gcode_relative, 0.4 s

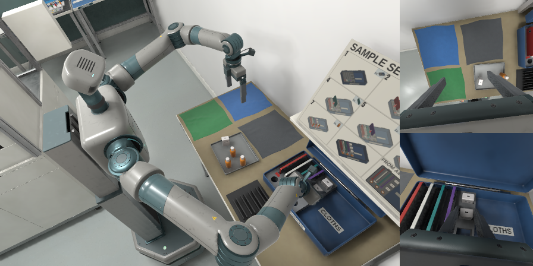R 719 -489 59, 64 4 -77, 5 -100 0, 44. L 630 29 269, 0 0 -100, 0 -100 0, 128. Base. Camera 239 -775 1078, 13 63 -77, 90 -40 -18

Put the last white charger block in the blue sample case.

T1 G91 G1 X-6.3 Y-0.1 Z19.5
